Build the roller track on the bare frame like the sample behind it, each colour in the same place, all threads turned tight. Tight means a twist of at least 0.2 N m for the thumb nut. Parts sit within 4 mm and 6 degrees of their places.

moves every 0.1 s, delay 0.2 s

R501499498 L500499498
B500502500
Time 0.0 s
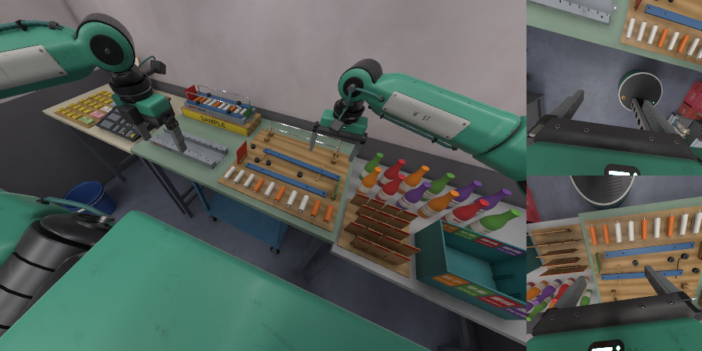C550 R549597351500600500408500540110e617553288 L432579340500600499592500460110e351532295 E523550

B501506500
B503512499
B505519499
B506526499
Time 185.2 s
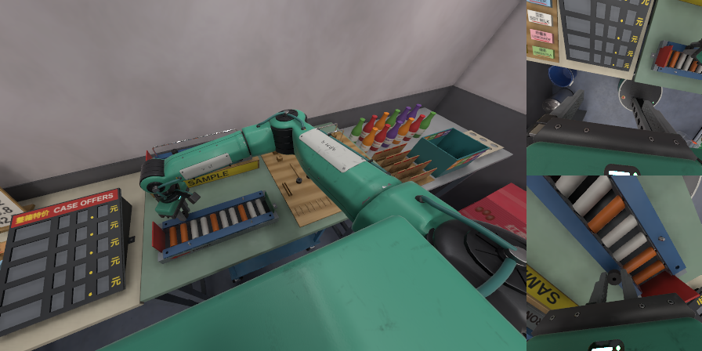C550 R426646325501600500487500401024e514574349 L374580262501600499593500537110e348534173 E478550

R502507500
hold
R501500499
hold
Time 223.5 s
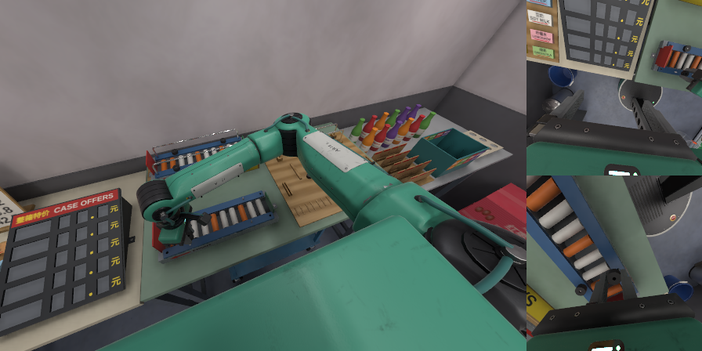C550 R436641301500600500508500400023e516577349 L374580262501600499593500537110e348533173 E478550

R501509499
hold
hold
hold
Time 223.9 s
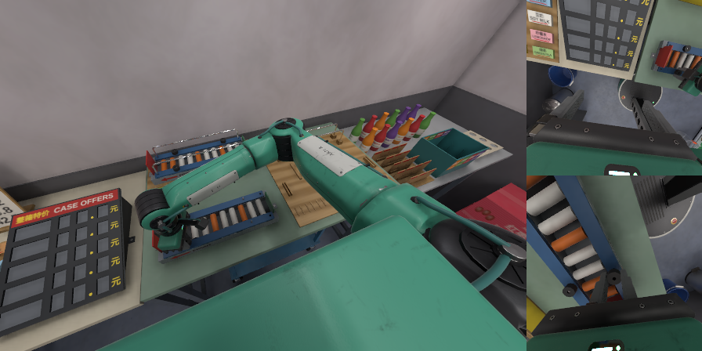C550 R435645300500600500511500401023e514579348 L374580262501600499593500537110e348533173 E478550

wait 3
R502498500
hold
R502499499
hold
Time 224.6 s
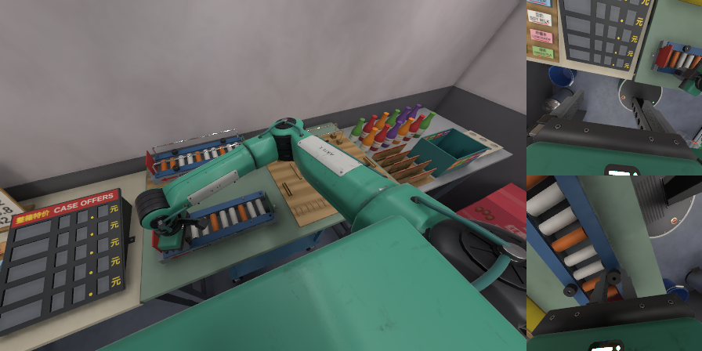C550 R435645301500600500511500401023e515579348 L374580262501600499593500537110e348533173 E478550

hold
R502501499501499501500
R502503499
R502505499
R502506500500500501500
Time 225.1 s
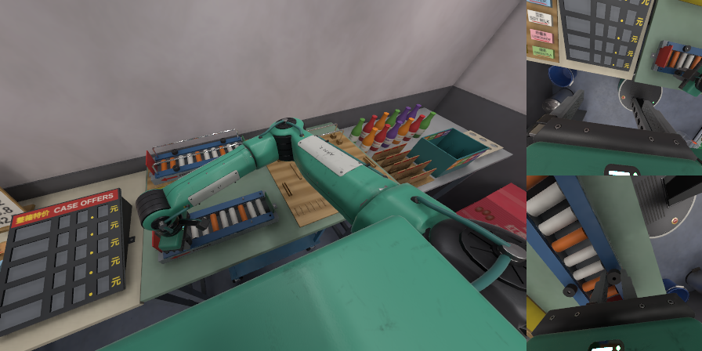C550 R436646300499600501511501401023e515580348 L374580262501600499593500537110e348533173 E478550

R501506500
R501505499
R502502499
hold
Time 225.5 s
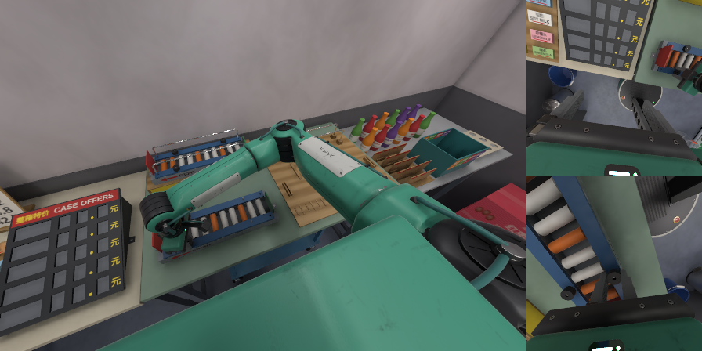C550 R435648300498600501511501401023e515581348 L374580262501600499593500537110e348533173 E478550

hold
R502501499500522500500
R502501499499544500500
R502501499499554500500
R502501499499555501500e503520495
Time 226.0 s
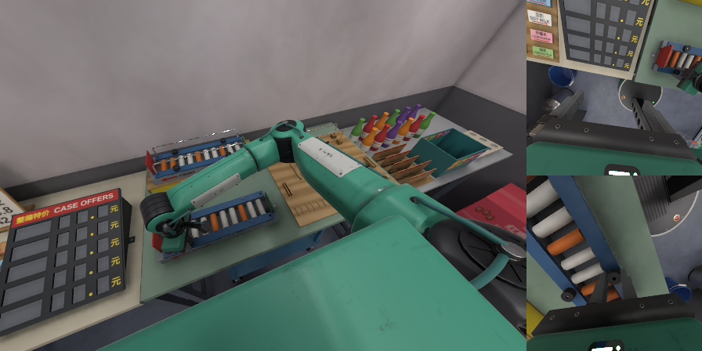C550 R436648301498600501491501400023e516583348 L374580262501600499593500537110e348533173 E478550

R502501499499555501500
R502501499499556501500
R502501499499556501500
R502500499498555502500e505522493
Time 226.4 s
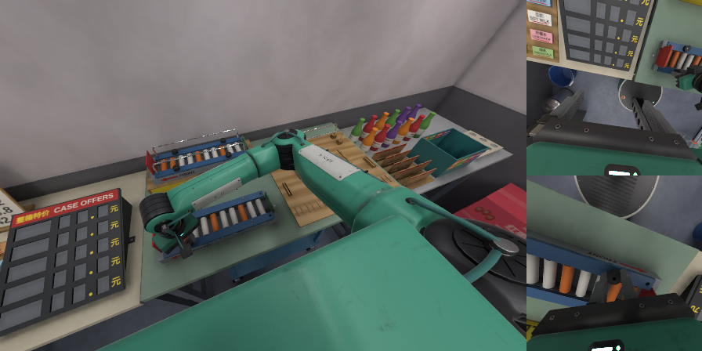C550 R436648301499600502423500436023e517590346 L374580262501600499593500537110e349533173 E478550

R502500499499555502500
R502500499499556502500
R502500499499556502500
R502500499499556502500e504523490
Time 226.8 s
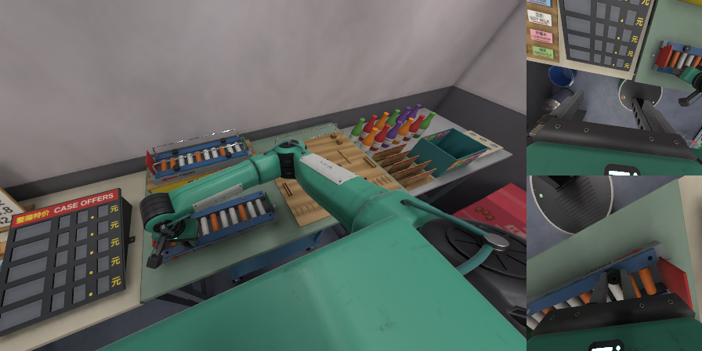C550 R436648301499600501401499510023e519598343 L374581262501600499593500537110e349533173 E478550

R502500499499556502500
R502500499499555501500
R502500499499555501500e501510495
R502500499499556501500e501505497
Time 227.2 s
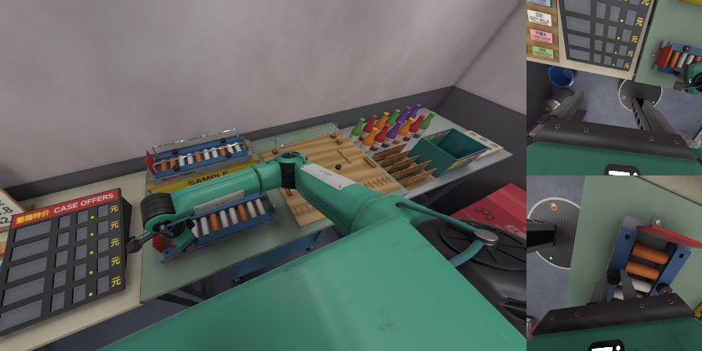C550 R436648301499600501438499579023e520606339 L374580262501600499593499537110e349533173 E478550

R502500499499556501500e500501499
R502500499499556501500e500498501
R502500499499555501500e500500500
R502500499499555501500e500501499
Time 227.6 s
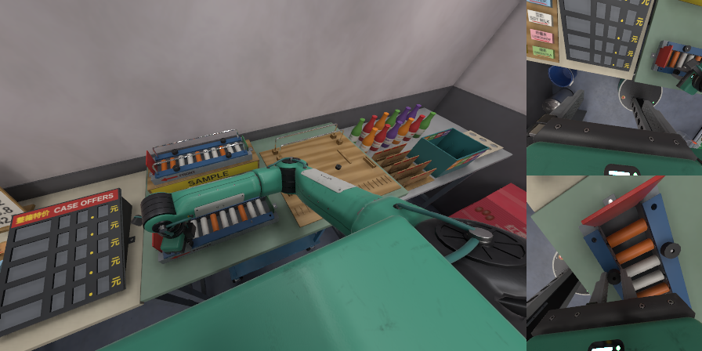C550 R436648301499600501513499599023e520607339 L374581262501600499593500537110e348533173 E478550

R502500499499555501500e501504498
R502500498499556501500e501502499
R502500498499556501500e501503499
R502500498499555502500e501498502
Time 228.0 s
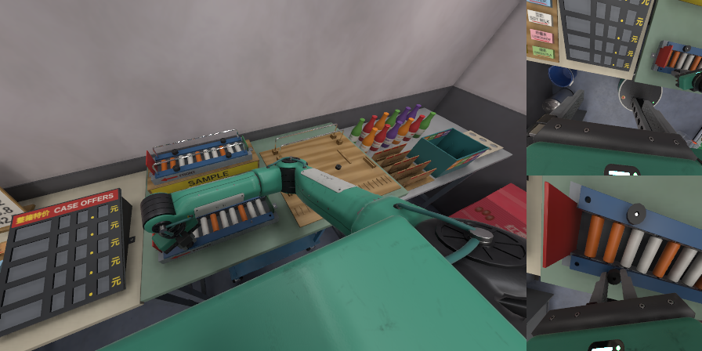C550 R436648301499600501580500560023e520607339 L374581262501600499593500537110e349533173 E478550

R502500498499555502500e501503499
R502500498499556502500e501501500
R502500498499556502500e501505497
R502500498499552502500
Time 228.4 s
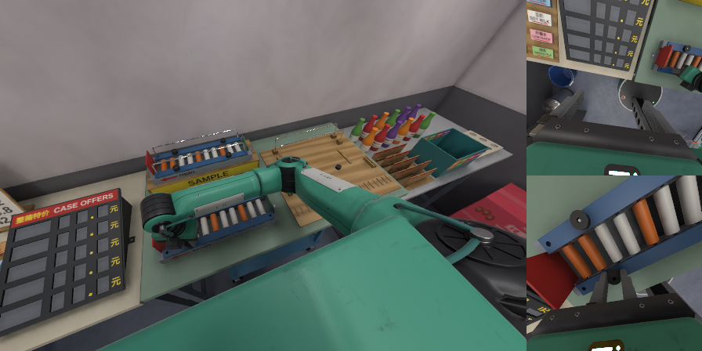C550 R436648301499600502599501485023e520607339 L374580262501600499593500537110e349533173 E478550

R502500498499533501500
R502500498499509501510
R501500499500480501509
R501500500500456500500
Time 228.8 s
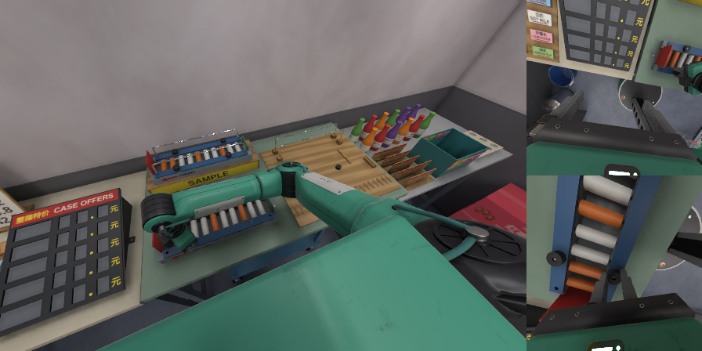C550 R436648301499600501574502433024e520611337 L374580262501600499593500537110e349533173 E478550

R501499500501445500500
R501499500501443500500
R501499499501443500500
R501499500500442499500
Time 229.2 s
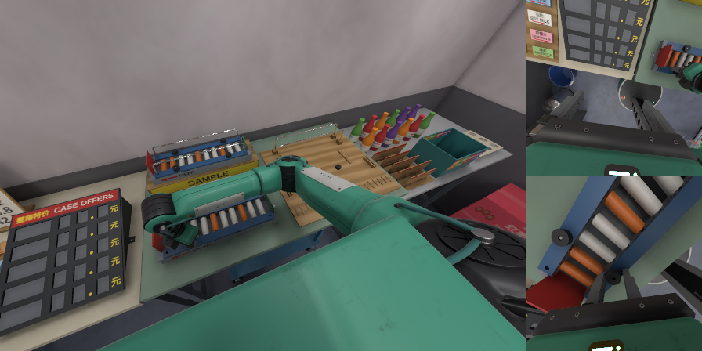C550 R436649300498600501599502488032e519602341 L374580262501600499593500537110e348533173 E478550

R502499500500442499500
R501498500501443500500
R501499499501443500500
R501499499501443500500
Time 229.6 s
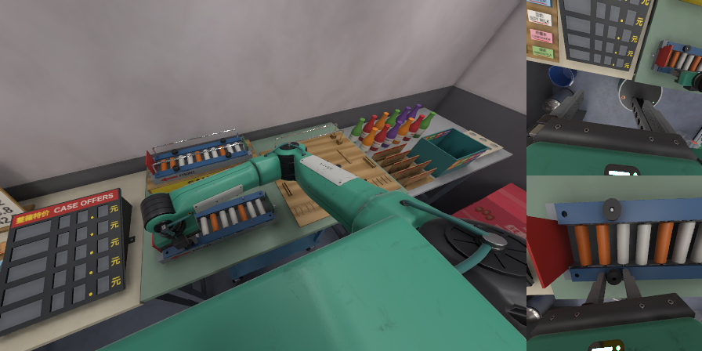C550 R436649300499600501575500566032e518593345 L374580262501600499593500537110e348533173 E478550

R501499500500443499500
R501499500500443499500
R501499500501442500500
R502499499501442500500
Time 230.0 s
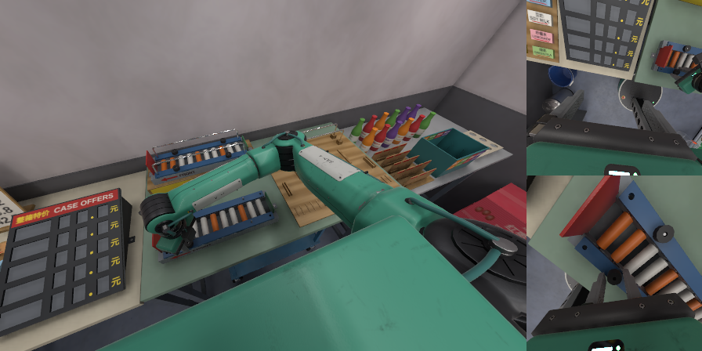C550 R435649301499600501502499600032e516586347 L374580262501600499593500537110e348533173 E478550

R501499499501442500500
R501499499500443499500
R501499500500443499500
R501499500501443500500
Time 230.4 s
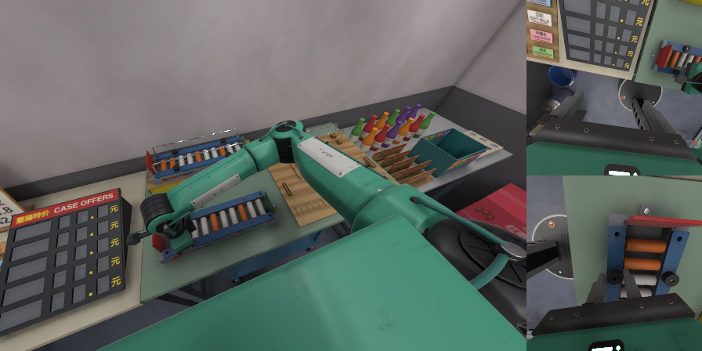C550 R436649300498600501427498568032e514579348 L374580262501600499593500537110e348533173 E478550

R501499500501443500500
R501499499501443499500
R501499499500442499500
R501499500500442500500
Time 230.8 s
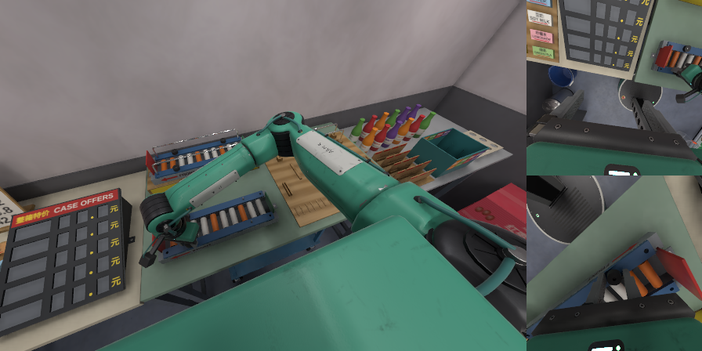C550 R435649301498600501400498492032e513573348 L374580262501600499593500537110e348533173 E478550

R502499500501443500500
R502499499501443500500
R501499499501442499500
R501499500501446499500
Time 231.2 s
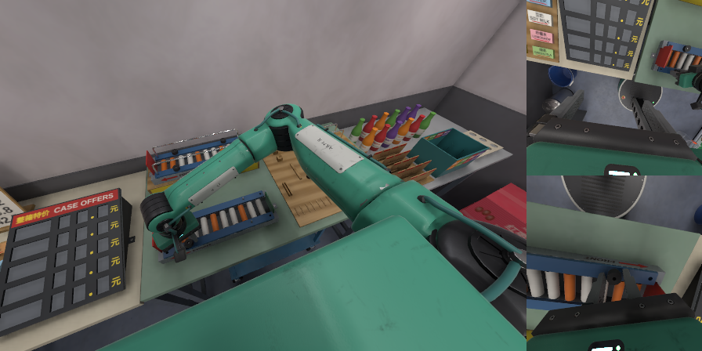C550 R436649300498600501439500421032e512569349 L374580262501600499593500537110e348533173 E478550

R501499500501466500500
R501499500500487500500
hold
hold
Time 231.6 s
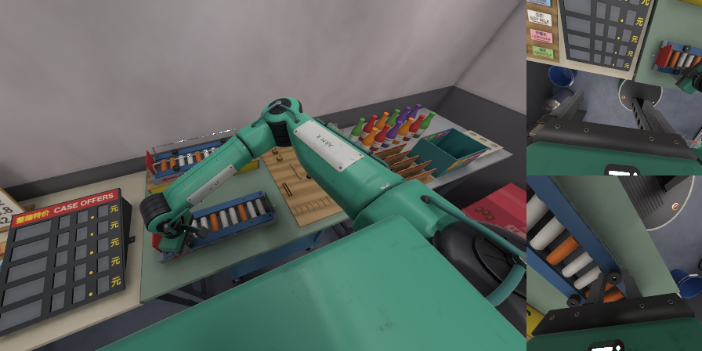C550 R435649301498600501496501400032e511566349 L374580262501600499593500537110e349533173 E478550

R501499499500524500483
R501499499500547501500
R502500500499557501500
R502500499499557501500
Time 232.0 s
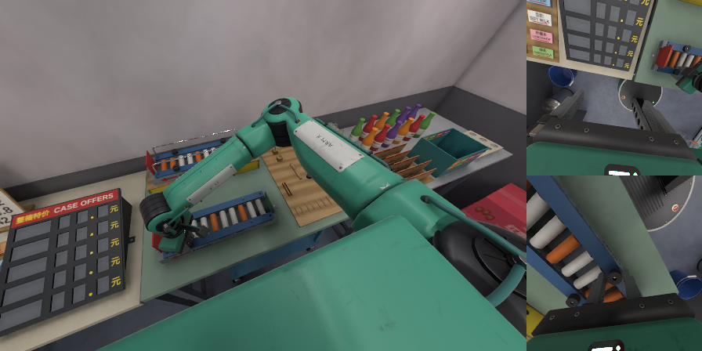C550 R435649301499600501475501403025e511568349 L374580262501600499593500537110e348533173 E478550

R502500499499557501500
R501500499499557501500
R501500499499558501500
R501500499499558501500
